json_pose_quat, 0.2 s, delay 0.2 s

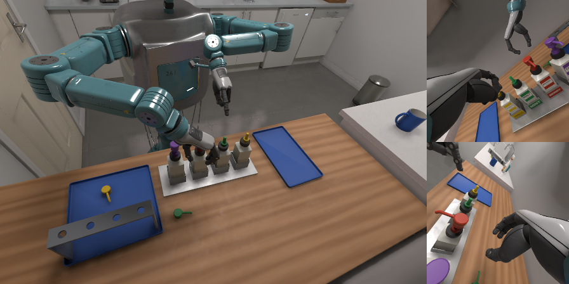R 574 -175 220, 0 1 -100, 62 78 1, 36, tips 15 21 125, 24 72 125, 7 73 125. L 419 26 231, 31 -6 -95, -94 17 -31, 0, tips 32 -78 95, 29 -110 122, 5 -40 64. Base. Camera 869 -388 710, -50 44 -75, 57 81 10
{"right": {"position": [0.574, -0.175, 0.220], "rotation": [0.002, -0.329, -0.944, -0.004], "gripper": 0.036, "thumb": [0.015, 0.021, 0.125], "index": [0.024, 0.072, 0.125], "middle": [0.007, 0.073, 0.125]}, "left": {"position": [0.419, 0.026, 0.231], "rotation": [0.100, -0.633, 0.758, -0.122], "gripper": 0.000, "thumb": [0.032, -0.078, 0.095], "index": [0.029, -0.110, 0.122], "middle": [0.005, -0.040, 0.064]}, "base": [0.000, 0.000, 0.000]}

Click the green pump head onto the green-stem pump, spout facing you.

{"right": {"position": [0.620, -0.230, 0.137], "rotation": [-0.001, -0.579, -0.816, 0.001], "thumb": [0.015, 0.022, 0.125], "index": [0.024, 0.071, 0.125], "middle": [0.007, 0.072, 0.125]}}
